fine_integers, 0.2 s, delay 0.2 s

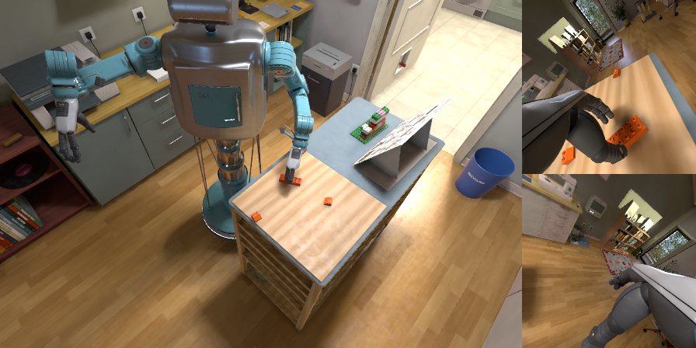R 476 -318 442, 0 0 -100, 100 0 0, 96, tips 15 -12 123, 21 106 124, 4 106 125. L 253 315 62, 0 0 -100, -98 19 0, 52, tips 15 -13 124, 23 -80 126, 6 -80 125. Base. Camera 1047 257 1099, -60 -5 -80, -8 100 -1
47587,-31765,44226,-22197,-22191,-1,9600,1503,-1192,12311,2122,10563,12425,404,10616,12531,25332,31490,6235,19943,-24259,-26,5191,1529,-1332,12425,2341,-8049,12578,628,-7997,12531,0,0,0

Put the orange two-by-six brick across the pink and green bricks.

47592,-31808,44179,-22201,-22187,-3,9600,1501,-1189,12312,2123,10560,12426,403,10614,12531,25314,31482,5651,19935,-24261,22,4958,1532,-1587,12426,2338,-7796,12580,627,-7750,12533,10,-10,0
